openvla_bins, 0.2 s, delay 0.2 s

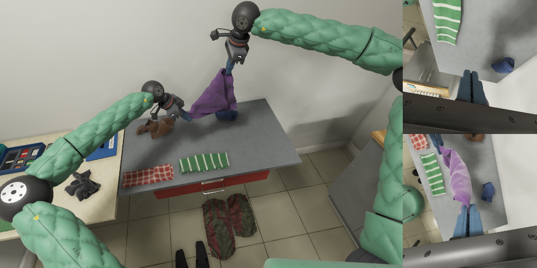R 107 -254 818, -15 54 83, -14 -84 52, 2. L -57 -73 933, 63 44 64, -16 -74 66, 2. Base. Camera 1645, -7 -65 -75

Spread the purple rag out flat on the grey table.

128 128 128 128 128 128 0 128 128 128 128 128 128 1 128 128 128
